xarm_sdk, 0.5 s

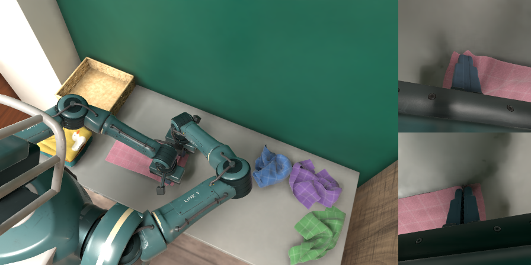R 463 -181 794, -4 0 -100, 2 -100 0, 2. L 345 -182 794, 1 -1 -100, 0 100 -1, 0. Base. Camera -14 -397 1911, 46 15 -88, 39 -92 5
right.set_servo_cartesian([463.4, -181.2, 794.2, 179.8, 2.1, 1.1])
right.set_gripper_position(16)
left.set_servo_cartesian([345.4, -181.9, 793.8, -179.5, 0.5, -179.9])
left.set_gripper_position(0)
base.move(0.0, 0.0, 0.0)

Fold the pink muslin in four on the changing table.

right.set_servo_cartesian([464.1, -184.0, 803.3, 179.8, 2.2, 1.1])
right.set_gripper_position(116)
left.set_servo_cartesian([344.9, -183.0, 814.1, -179.9, 0.1, -179.9])
left.set_gripper_position(140)
base.move(0.0, -0.1, 0.0)
